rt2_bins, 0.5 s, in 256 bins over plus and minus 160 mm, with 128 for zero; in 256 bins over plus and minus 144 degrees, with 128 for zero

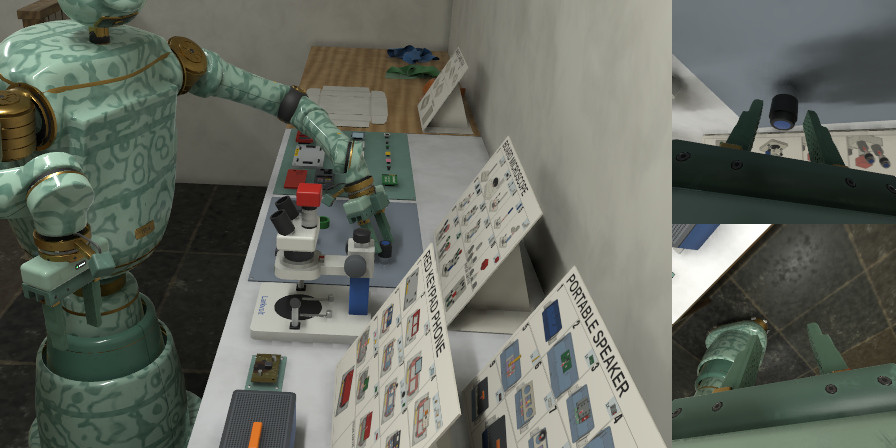R 436 -464 238, 0 0 -100, 0 -100 0, 53. L 564 313 47, 47 -4 -88, 9 100 0, 47. Base. Camera 1117 -1066 826, -39 81 -44, 89 45 3

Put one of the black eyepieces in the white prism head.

0 128 128 128 128 128 128 131 132 128 122 128 128 128 145 128 128 128
